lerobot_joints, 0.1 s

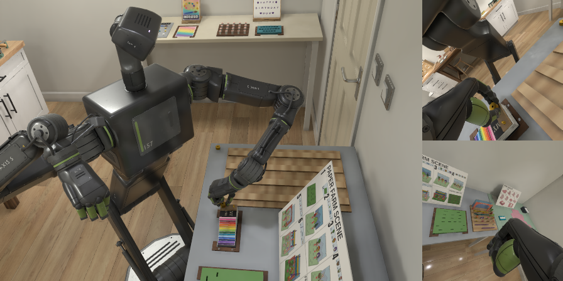R joints 120 86 -69 136 100 -100 51, 302 -307 420, 0 0 -100, 100 0 0, 0, tips 21 44 80, 18 46 124, 6 44 74, -10 40 66, -22 38 60. L joints 74 41 -104 117 105 -68 -87, 251 109 70, 1 0 -100, 90 44 1, 11, tips 17 -34 124, 23 -57 125, 6 -62 126, -10 -42 58, -22 -40 52. Torso joints 469. Base. Camera 914 -488 1069, -59 51 -63, 69 72 -7
{"right_j1.pos": 120.2, "right_j2.pos": 85.7, "right_j3.pos": -69.2, "right_j4.pos": 136.2, "right_j5.pos": 99.9, "right_j6.pos": -100.1, "right_j7.pos": 51.2, "right_grip.pos": 0, "right_thumb_x.pos": 21.2, "right_thumb_y.pos": 44.0, "right_thumb_z.pos": 80.2, "right_index_x.pos": 17.6, "right_index_y.pos": 45.5, "right_index_z.pos": 123.7, "right_middle_x.pos": 5.9, "right_middle_y.pos": 43.6, "right_middle_z.pos": 74.3, "right_ring_x.pos": -10.2, "right_ring_y.pos": 39.9, "right_ring_z.pos": 66.2, "right_little_x.pos": -22.2, "right_little_y.pos": 38.3, "right_little_z.pos": 60.2, "left_j1.pos": 73.8, "left_j2.pos": 41.3, "left_j3.pos": -103.6, "left_j4.pos": 116.7, "left_j5.pos": 105.3, "left_j6.pos": -67.9, "left_j7.pos": -86.7, "left_grip.pos": 11, "left_thumb_x.pos": 16.8, "left_thumb_y.pos": -33.9, "left_thumb_z.pos": 124.0, "left_index_x.pos": 23.1, "left_index_y.pos": -56.8, "left_index_z.pos": 124.7, "left_middle_x.pos": 6.4, "left_middle_y.pos": -62.3, "left_middle_z.pos": 125.6, "left_ring_x.pos": -10.1, "left_ring_y.pos": -41.7, "left_ring_z.pos": 57.6, "left_little_x.pos": -21.6, "left_little_y.pos": -40.4, "left_little_z.pos": 52.5, "t1.pos": 468.8, "forward.pos": 0.0, "left.pos": 0.0, "turn_left.pos": 0.0}

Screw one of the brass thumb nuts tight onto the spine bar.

{"right_j1.pos": 120.1, "right_j2.pos": 85.9, "right_j3.pos": -69.2, "right_j4.pos": 136.3, "right_j5.pos": 99.9, "right_j6.pos": -100.0, "right_j7.pos": 51.2, "right_grip.pos": 0, "right_thumb_x.pos": 20.8, "right_thumb_y.pos": 44.2, "right_thumb_z.pos": 80.1, "right_index_x.pos": 17.1, "right_index_y.pos": 47.6, "right_index_z.pos": 124.1, "right_middle_x.pos": 5.7, "right_middle_y.pos": 43.9, "right_middle_z.pos": 74.4, "right_ring_x.pos": -10.3, "right_ring_y.pos": 40.1, "right_ring_z.pos": 66.7, "right_little_x.pos": -22.2, "right_little_y.pos": 38.3, "right_little_z.pos": 60.2, "left_j1.pos": 76.0, "left_j2.pos": 30.6, "left_j3.pos": -105.7, "left_j4.pos": 111.7, "left_j5.pos": 106.3, "left_j6.pos": -81.2, "left_j7.pos": -104.8, "left_grip.pos": 0, "left_thumb_x.pos": 14.6, "left_thumb_y.pos": -48.6, "left_thumb_z.pos": 119.2, "left_index_x.pos": 22.1, "left_index_y.pos": -51.8, "left_index_z.pos": 123.0, "left_middle_x.pos": 6.2, "left_middle_y.pos": -53.3, "left_middle_z.pos": 121.7, "left_ring_x.pos": -10.2, "left_ring_y.pos": -42.3, "left_ring_z.pos": 56.2, "left_little_x.pos": -21.6, "left_little_y.pos": -41.4, "left_little_z.pos": 51.5, "t1.pos": 469.6, "forward.pos": 0.0, "left.pos": 0.0, "turn_left.pos": 0.0}
